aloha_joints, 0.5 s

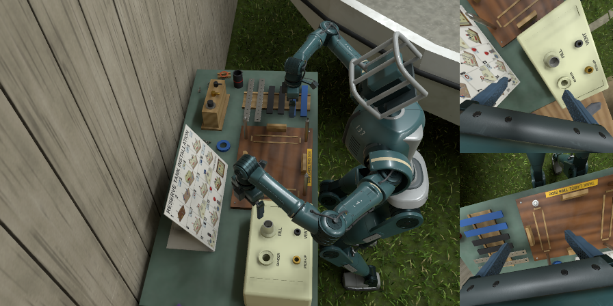R joints 106 56 -88 123 -74 98 -112, 361 -207 232, 0 0 -100, 0 100 0, 110. L joints 109 53 -89 84 -80 108 -102, 490 329 293, 0 0 -100, -71 71 0, 110. Torso joints 305. Base. Camera 355 1143 1593, 14 -61 -78, -99 -12 -8
[1.903, 0.933, -1.546, 1.473, -1.395, 1.878, -1.786, 1.00, 1.847, 0.977, -1.531, 2.141, -1.293, 1.711, -1.954, 1.00, 0.305, 0.000, 0.000, 0.000]

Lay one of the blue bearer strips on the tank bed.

[1.903, 0.934, -1.546, 1.473, -1.395, 1.878, -1.785, 1.00, 1.808, 1.086, -1.562, 2.197, -1.353, 1.682, -1.805, 0.64, 0.305, 0.000, 0.000, 0.000]
